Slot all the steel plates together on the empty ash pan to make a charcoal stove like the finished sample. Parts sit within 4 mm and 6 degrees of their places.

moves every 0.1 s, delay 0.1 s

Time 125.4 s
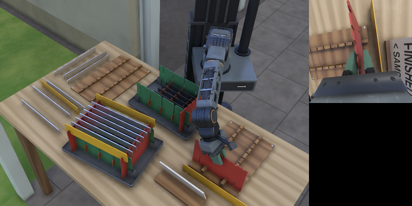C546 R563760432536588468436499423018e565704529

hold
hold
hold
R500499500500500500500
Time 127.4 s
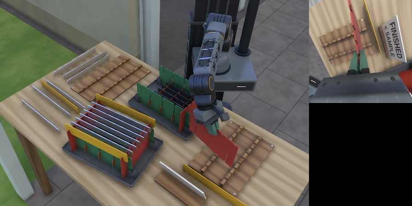C546 R554732446528590467422502438003e566684543

R479459537503514502500
R477462539503515501500
R476467542503517501500
R474472544502518502500
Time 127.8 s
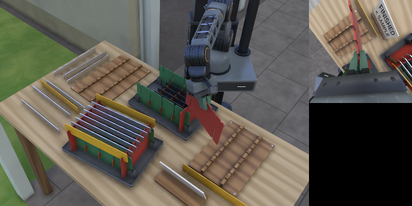C546 R546715462519592466410502456003e567673557

R473478546502518502500
R473484547502519502500
R473491548501519502500
R473495549500519502500
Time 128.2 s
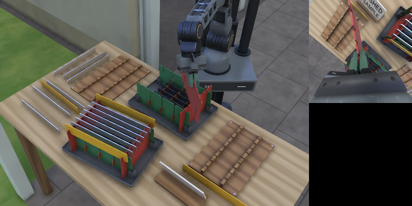C546 R534706481507594465402501482003e570665573

R473500548500520502500
R472504548499520502500
R473508548499519501500
R473511548498519501500
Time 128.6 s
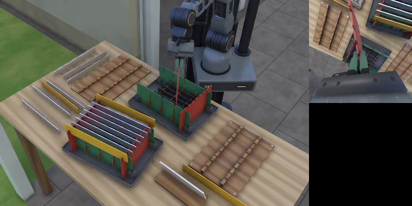C546 R523707502494593464401498511003e576662588

R473514548498519501500
R473516548497519502500
R473518547497519502500
R475521546496518501500
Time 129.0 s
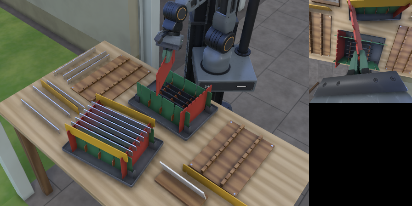C546 R512713522482591463408498539003e582661597

R477521543496516501500
R480518537496514501500
R485513527497511500500
R490508518498507500500
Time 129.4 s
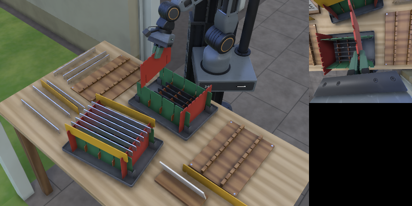C546 R502722539472588463420499559003e587661600

R495503508
hold
hold
hold
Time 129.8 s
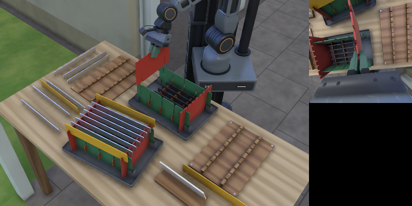C546 R499725544470588463423501564003e587661600

R500498501
hold
hold
R501498500500501501500
hold
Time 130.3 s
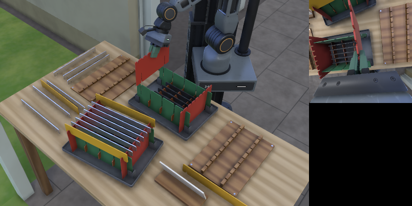C546 R499725544470588463423500564003e587661599

R501498500500500500500
hold
hold
R500500502
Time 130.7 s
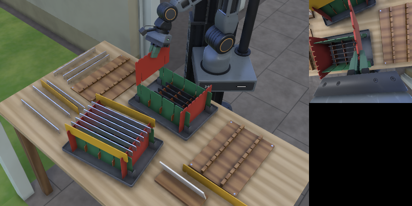C546 R499725544469588463424500565003e588661600

R500503504500500501500
R500506504
R501507503
R501508501
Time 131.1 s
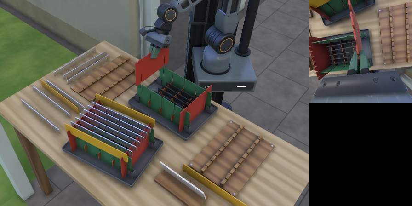C546 R499727545468587463424499565003e588661600

R500509501
R501514501
R501520501
R501524500
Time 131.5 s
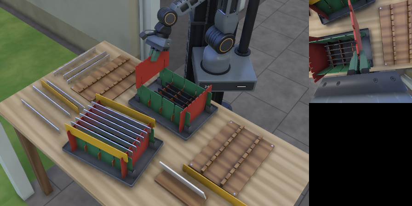C546 R499732545468587463424500565003e586661599

R501527500
R501528501
R501527501
R501523501
